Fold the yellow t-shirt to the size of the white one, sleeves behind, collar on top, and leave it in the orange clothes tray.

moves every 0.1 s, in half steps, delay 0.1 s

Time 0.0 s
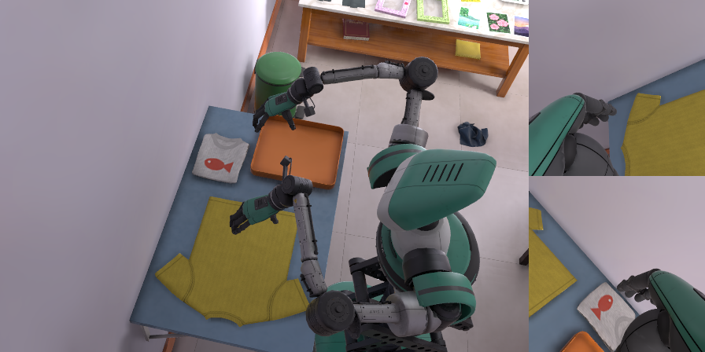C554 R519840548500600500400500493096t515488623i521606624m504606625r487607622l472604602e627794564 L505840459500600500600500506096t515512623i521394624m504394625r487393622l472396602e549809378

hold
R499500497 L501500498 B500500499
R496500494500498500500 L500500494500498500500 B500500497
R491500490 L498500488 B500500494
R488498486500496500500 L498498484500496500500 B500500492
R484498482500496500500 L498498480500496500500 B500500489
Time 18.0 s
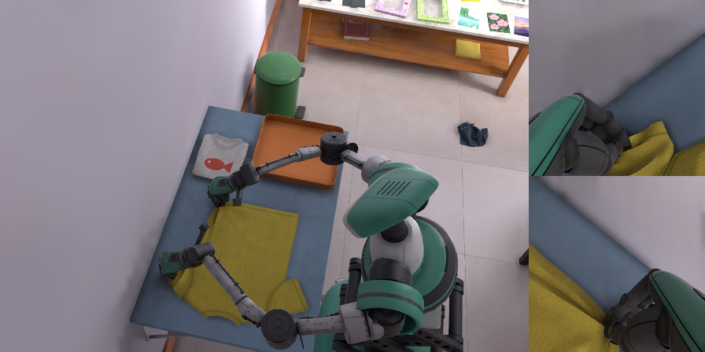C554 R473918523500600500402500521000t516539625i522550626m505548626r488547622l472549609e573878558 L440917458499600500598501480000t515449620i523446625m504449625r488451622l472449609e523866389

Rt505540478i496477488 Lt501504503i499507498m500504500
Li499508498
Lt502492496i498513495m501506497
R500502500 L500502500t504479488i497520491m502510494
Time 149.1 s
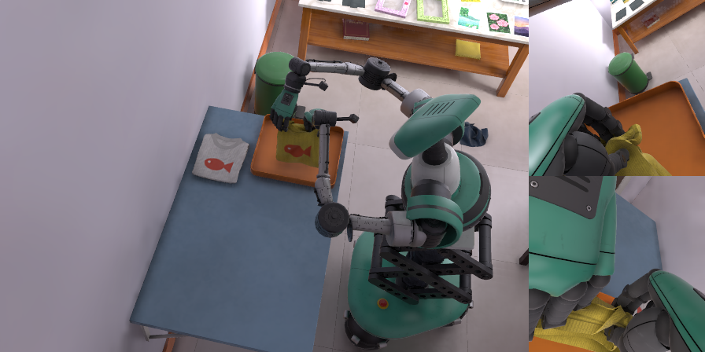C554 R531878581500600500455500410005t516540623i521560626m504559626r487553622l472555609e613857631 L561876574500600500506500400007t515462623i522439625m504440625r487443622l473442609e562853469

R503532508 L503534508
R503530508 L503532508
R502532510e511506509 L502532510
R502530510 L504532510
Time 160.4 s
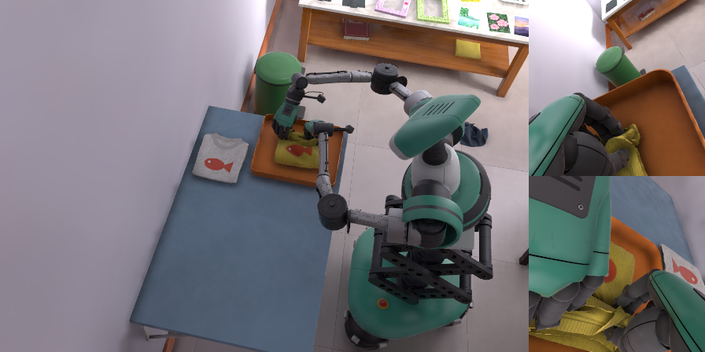C554 R535915602500600500455500411005t516539623i521559625m504559625r487553622l472555609e625870637 L566914595500600500505500400007t515461622i522439625m504439625r487443621l473442609e567869487

hold
hold
hold
R500500500 L500500500
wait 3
R500504500
R500506500t501512495i500492497m500498498r500504500l500504501 L502504501t501489496i499507498m500501499r500497501l499496501
Rt499493500i500507500m500511500r499516501l498515502 Lt500508501i499493500m500490500r500485502l499487502
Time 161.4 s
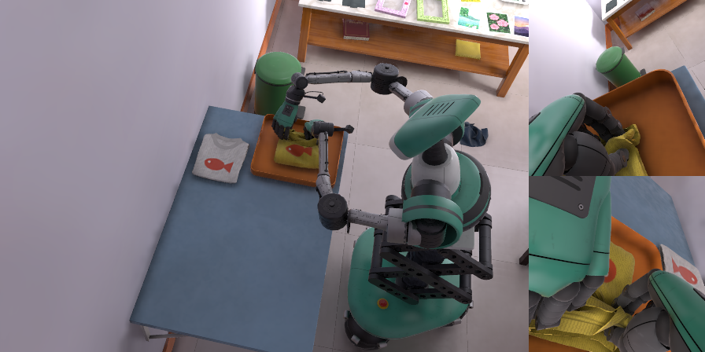C554 R535915602500600500455500411005t516539623i521559625m504559625r487553622l472555610e625870637 L566914595500600500505500400007t515461622i522439625m504439625r487443621l472442609e567869487

R501504503497500501500t499475501i500521500m500520500r500526500l499524501 L501504503t500525502i500480500m500485500r501480501l499480501
Rt499470501i500523500r500526499l501524499 Lt500529502i500478500m500480501r501479499l500479499
R501502503t500475500i500523499m500519499l502516498 Lt500526500m500481500l500484498
R499500502t500490500i500517499m500514499l502508498 L499500502t500518499m500485500r500492499l501491498
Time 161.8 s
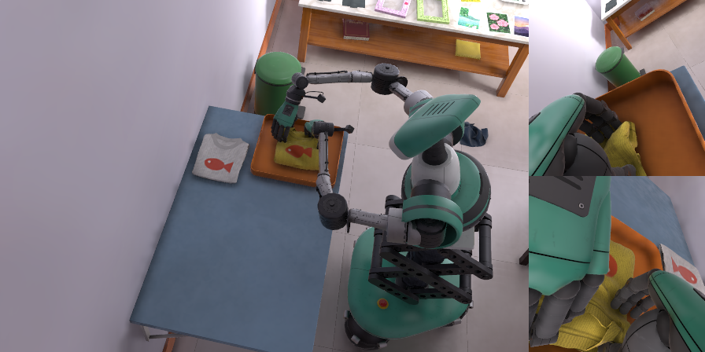C554 R535916603499600499455498411049t515514624i521578625m504578625r487581622l471582611e626870637 L566914596500600500505500400051t515485625i521418625m504421625r488420622l471419610e567870487

R499500502i500512499m500505500 Lt500512498i500499500m499491499l501497499
Rm500498501 L501498503t500506499m500501500
R501500503497500501500t500501500i500503500 Lt501493501i500504500m500503500r500504500l500504500
Ri500501500 L501498503t501480501i500508500m500505500r500504500
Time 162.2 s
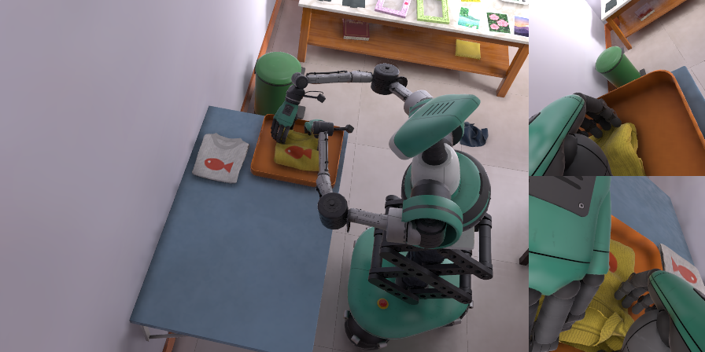C554 R535916603499600498455498411065t515509624i521591624m504586625r487585622l473587609e626870637 L566914596500600500505500400069t515498623i521416625m504412625r488415622l472414609e567870488

R501500503i500499501 Lt502472499i500512500m500506500
Ri500497501 L501500503t501478497i500510499m500507500r500503500l500503500
R501500503i500497501 Lt500489498i500508499m500508500r500508500l500507500
R501500503499500502500i501496500 L501500503497500501500t500498500i500505500m500508500r500510500l500510500
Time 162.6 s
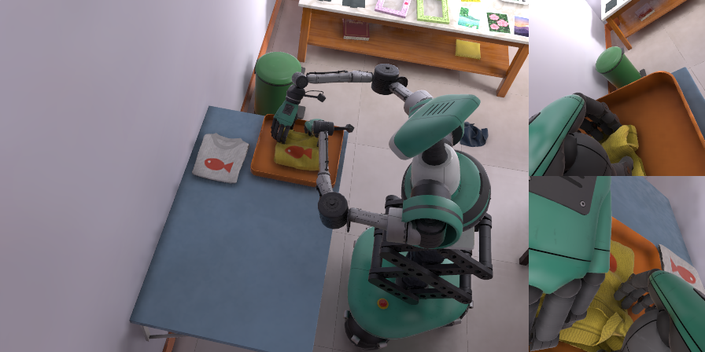C554 R535916604499600497455497411063t515509624i521589625m504585626r487585622l473587609e626870638 L566914597500600500505500400032t516471622i521429625m504419625r488421622l472419609e567869488

R501500503i501496500 Lt499502501i500503500r500509500l500509500
R501500503i500496500 Lt499503501m500504500r500506500l501506500
R501500503498500499500i500497500 L499500502i500501500m500503500r500505500l501504500
Ri500497500 Lt500503500l500503500
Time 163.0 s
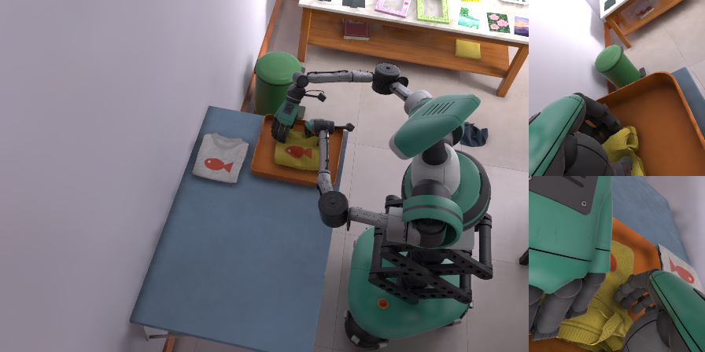C554 R535916604498600497455496411061t515509624i521586625m504585626r487585622l473587609e627870638 L566914597500600498505498400028t515472623i521432625m504426625r488432622l472430609e567869489

hold
Lt500502500r500501500l500502500
Lt500502501
hold
hold
Ri499498501 Lr500501500
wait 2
Ri500499500
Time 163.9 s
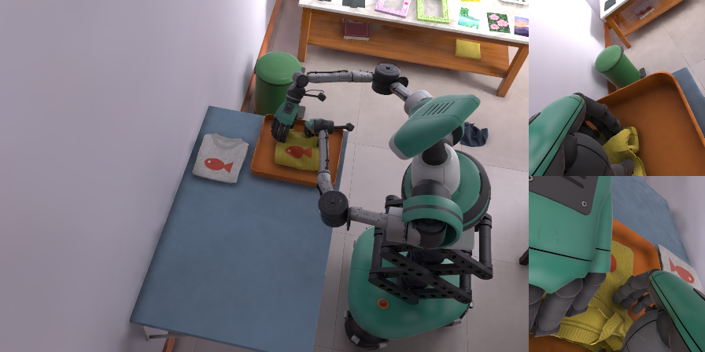C554 R535916604498600496455495411060t515509624i521584626m504585626r487585622l473587609e627870638 L566914597500600498505498400031t515476624i521433625m504428625r488435622l473433609e567869489

Lt500501500
Ri500499499
Li500499500r500499500
Ri500500499 Lt500507501i500493501m500495501r500492501l499492501
L502502501t500516501i500482501m500486501r500480501l499481501
Lt500521500i500478500m500481500r500476500l500479499
L502504501t500518499i500484499l501483497
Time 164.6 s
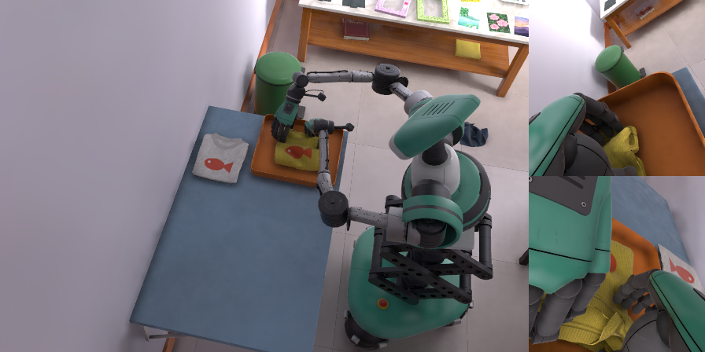C554 R535916604498600496455495411060t515509624i521584625m504585626r487585622l473587609e627870638 L566914597500600498505498400052t515486625i521420626m504418626r488421623l471418611e567869489

L499502502t500513499r500491499
Ri501500501 Lt500508499
Lt500506499i500499500
L502500501t500503499
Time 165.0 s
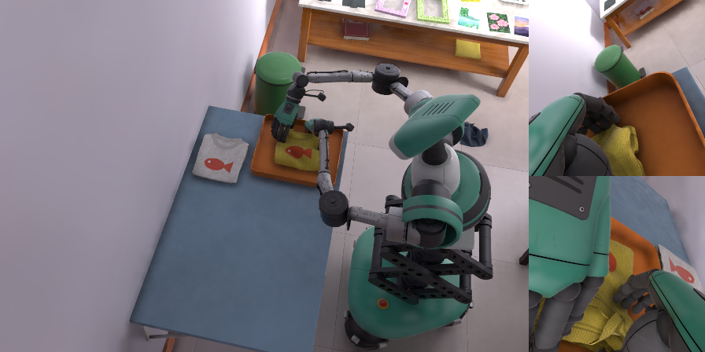C554 R535916604498600496455495411061t515509624i521584625m504585626r487585622l473587609e627870638 L566915598500600498505498400078t515501624i521408625m504408625r488408622l472406608e568869490

hold
Lt500500501
L499500502
Lt501498500
L502500501t501498500e498494499
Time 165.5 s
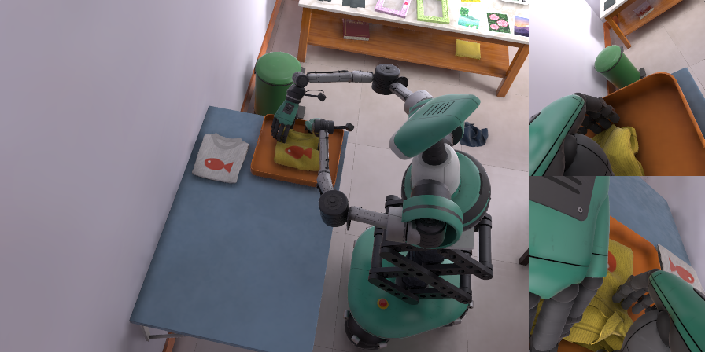C554 R535916604498600496455495411060t515509624i521584626m504585626r487585622l473587609e627870638 L566915598500600498505498400080t515502624i521408625m504408625r488408622l472406608e568869490

Ri499500500 L502500501t500495501i500505501m500502500r500505500l500504501e498488499
Lt500489501i500508500m500504500r500508500l500507502e498484499
Li500507500
Ri500500499 Lt500494500r500504500l500504500
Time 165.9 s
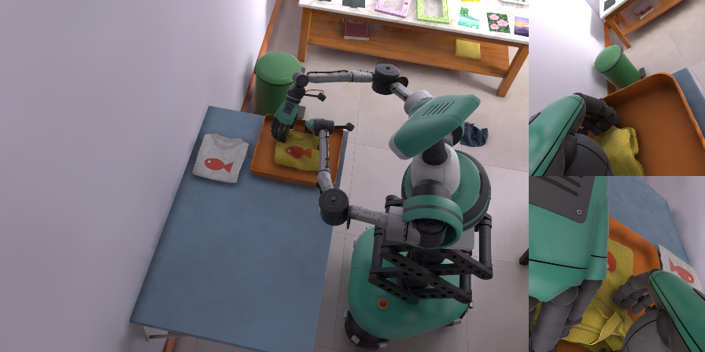C554 R535916604498600496455495411060t515509624i521584626m504585626r487585622l473587609e627870638 L566915598500600498505498400072t515498625i521412626m504410625r488412622l472411609e567867490

Lt500497500i500502500m500503500r500504500l500504500
Lt500499500i500502500m500503500r500504500l500504500
Lm500503500
Lt500500499r500503500l500502500
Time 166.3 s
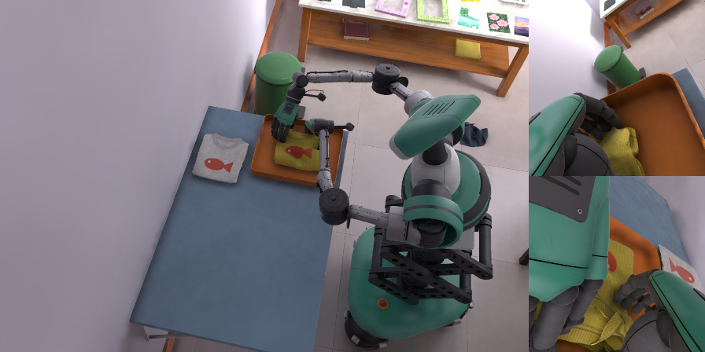C554 R535916604498600496455495411060t515509624i521584625m504585626r487585622l473587609e627870638 L566915598500600498505498400063t515493625i521417625m504413625r488418622l472416609e567867490

Ri500500501
Lt500499500i500501500m500501500r500502500l500502500
Lt500498500m500502500r500502500l500502500
R500494500i501500500 L500494500i500501500l500502500
R500480500502500501500 L500480500503500499500
R500468500503500499500 L500468500i500501500m500501500r500502500l500501500e495482496
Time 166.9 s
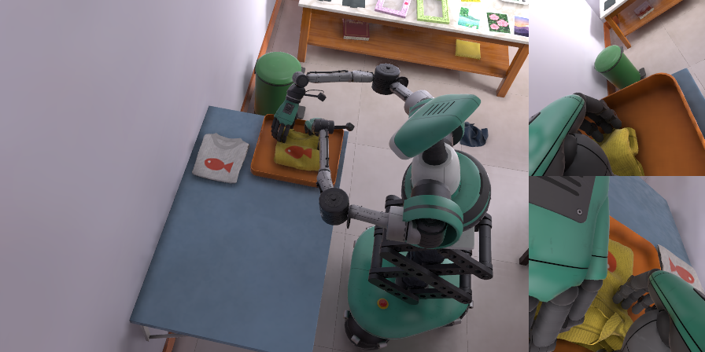C554 R535916604498600496455495411060t515509624i521584626m504585626r487585622l473587609e627870638 L566915598500600498505498400062t515494624i521418625m504416625r488422622l472420609e567867490

R502466501503502499500 L501464498t500499500i500502500m500502500l500501500
R500468500503502499500 L499466497502498501500t500502500i500494500m500496500r500489500l500490500
R500470500503502499500i499500500 L499470497t500507500i500489500m500490500r500486500l501487499
R501476498 L499476497r500487500
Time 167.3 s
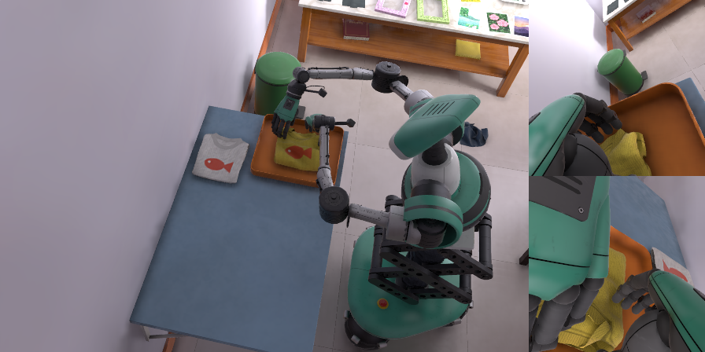C554 R535909605499600498454497411060t515509624i522584626m504585626r487585622l473587609e627868638 L566908598500600500506500400060t515492624i521418625m504417625r488421622l472418610e567863489

Lt500504500l500495498
L501496498
hold
hold
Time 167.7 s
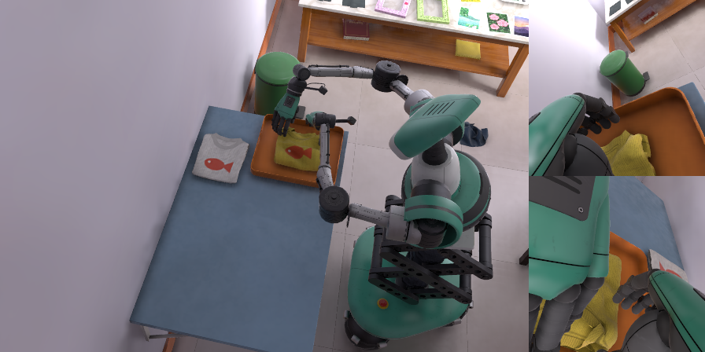C554 R535906605499600498454498411061t515509624i521584625m504585626r487585622l473587609e626867638 L566905598500600500506500400076t515499624i521408625m504408625r488408622l473409608e566862489

R500492500500502500500t500496500i500504500m500504500r500504500l500502500 L498492495t500494500i500505500m500505500r500503499l500505501
R502484501501506498500t500490500i500510500m500510500r500510500l500506499 L496484490m500510500r500509499l500505501
R506480502503510499500t500485500i500515500m500515500r501513500l500510497 L494480482500498500500t500494500i500505500m500505500r500504500l499503500
R507484503502514501500t500484499i500513500m500516500r501513500l500512495 L494484478500496500500t500495500i500505500m500505500r500505500l499498499
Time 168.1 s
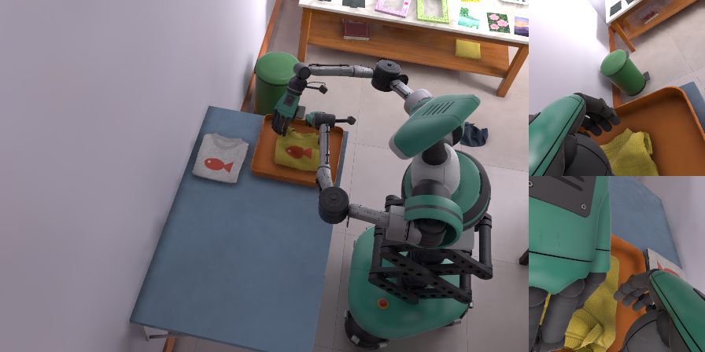C554 R536904605500600499451499413075t515502624i521592626m504592626r487592622l473592608e626867638 L565903596500600500506500400065t515494624i521413625m504415625r488414621l474417611e566862488

R508486506500518500500t500489498i500508499m500512499r500512500l499511495 L491486470500494500500t500498500i500501500m500501500r500503500l499498498
R509486508500524500500t500494499i500505499r500507500 L488486467500492500500t500493500i500504500m500503500l499498498
R512486507500526500500m500502500r500504500 L487486464500490500500t500498500i500502500l499495498
R515488506500528500500i500502499 L488488462500492500500t500494500i500504500m500502500l500499499
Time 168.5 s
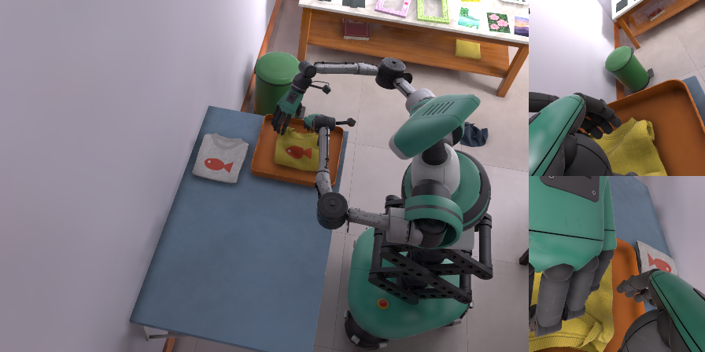C554 R537901606499600500439499421096t515488623i521605625m504606625r488606622l472603603e631865640 L563900590500600500511500401056t515488624i521417625m504417625r488417621l473416609e564861482

R515490506501530498500l500502499 L485490463500492500500t500501500i500501500l500501500e493490465
R515492506501530498500 L484492465500490500500e494488467
R514494504500528500500 L485494470498490499500
R514496502500528500500 L484498476498490499500t500501500
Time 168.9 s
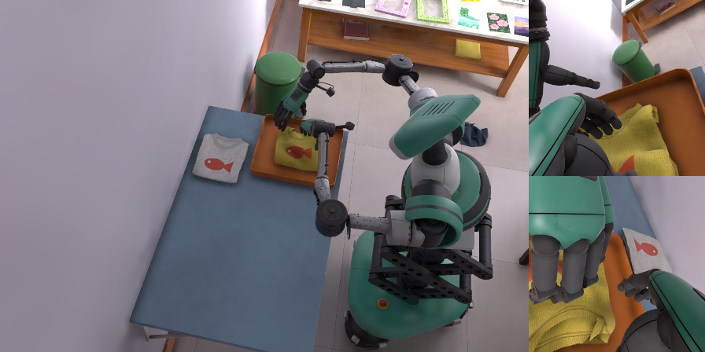C554 R540900607500600500425500433096t515488623i521605624m504606625r488607622l472604602e637863643 L560898584500600501517501401054t515487624i521419625m504418625r488417621l472415609e563859474

R514498502500528500500 L484498482500490500500
R514500502500528500500 L485498485501490498500
R513500499498528499500 L485498485501490498500
R515500500498530499500 L483500484503490499500
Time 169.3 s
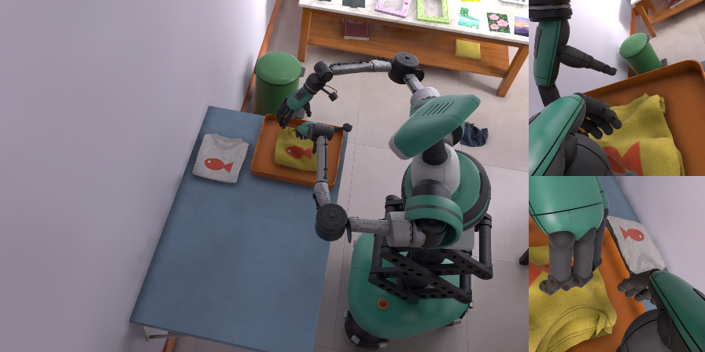C554 R543899608500600500412500453096t515488623i521605624m504606626r488607622l472604602e643862645 L557898579501600501525500403055t515488624i521419625m504418625r488417621l472416609e562859471

R516500498498530499500e522488505 L484500487504488500500
R516500498496530498500e522488505 L484500487504488500500
R516498498496532500500 L483500489503488499500
R516500498496532500500 L481500488503486499500
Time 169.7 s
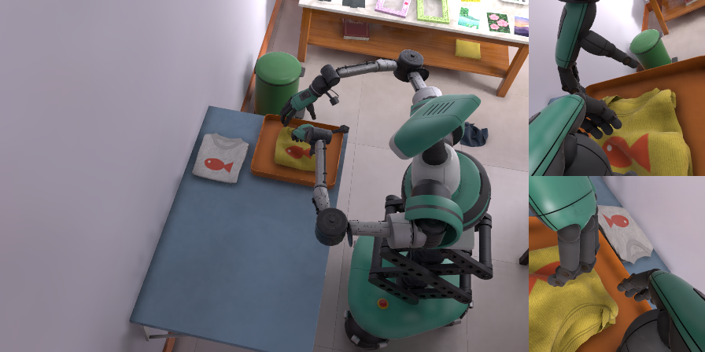C554 R546899608500600498404500473096t515488623i521605624m504606626r488607622l472604602e647860646 L553898576501600504533503406055t515488624i521419625m504418625r488417621l472416609e562859467

R516500498496532500500 L481498490505486498500
R517500496496534498500 L482498492505486498500
R519500495496536498500 L481500494505486498500
R518498494496534500500 L481500494504486500500
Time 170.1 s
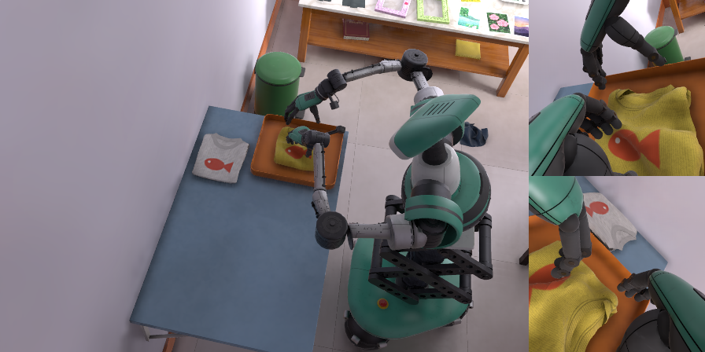C554 R550899607499600495400499497096t515488623i521605624m504606626r488607622l472604602e651859646 L549898575502600507543505410055t515488624i521419625m504418625r488417621l472416609e562860464

R510498496496520500500
L496498498502496501500
R502500501
hold
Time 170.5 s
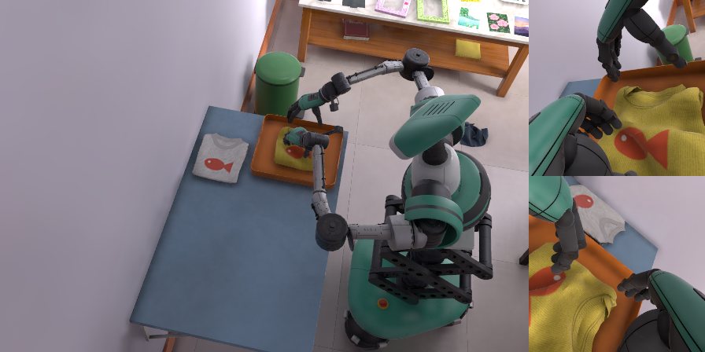C554 R551899606498600493400499510096t515488623i521605624m504606626r488607622l472604602e653859646 L547898574502600509548507412055t515488624i521419625m504418625r488417621l472416609e562860463

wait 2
L502498501
R503498499
L502500501
L502500501
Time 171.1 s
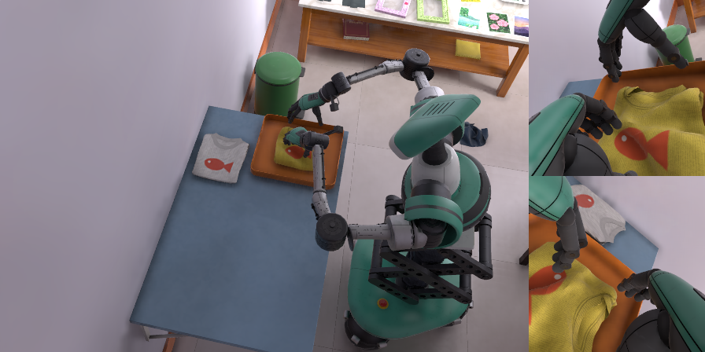C554 R552899606499600493400499510096t515488623i521605624m504606626r488607622l472604602e653859646 L547898574502600509548507412055t515488624i521419625m504418625r488417621l472416609e562860463

R500500500
hold
R500502500500502500500 L500500500t500494500i500506500m500506500r500506500l500506500
R500506500 L500504500t500489500i500511500m500511500r500511500l500512500
R500512500501502498500 L500510500t500499500i500501500m500501500r500507500l500506500
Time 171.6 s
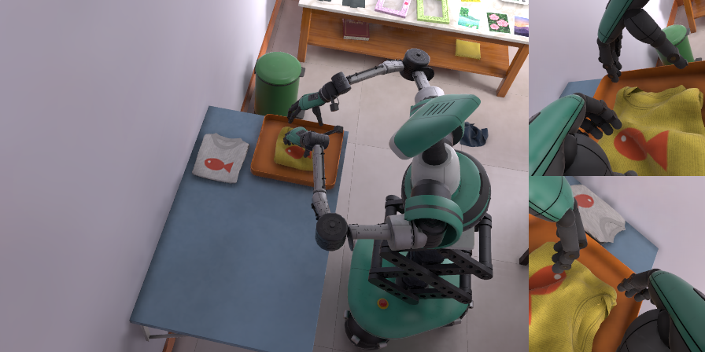C554 R552899606498600493401499510096t515488623i521605624m504606626r488607622l472604602e653859646 L547898574501600509548507412052t515487624i521420625m504420625r488419621l472417609e562860463

R497516501501504498500 L502514501t500493499i500503499m500501499r500506500l500505500
R497518501500506500500 L501516503t500499500i500503500m500503500r500502500
R497520501502506501500 L501518503t500497500r500504500l500503500
R499520502 L501518503t500497500i500504500m500504500r500502500
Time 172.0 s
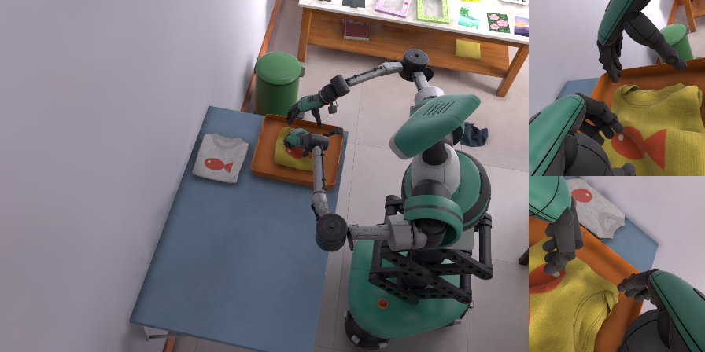C554 R551902607499600494401500513096t515488623i521605624m504606626r488607622l472604602e652860646 L547901575502600509548507412038t515479624i521427625m504426625r488428621l472426609e562862463

R497520501500504500500 L500518500t500494500m500501500
R497520501500506500500 L500518500498502499500t501486497i500506499m500503499e499500502
R497518501501506498500 L499516502t500501500i500499500m499500500
R499516502 L501514503500500500500t500496499i500503499m500503499
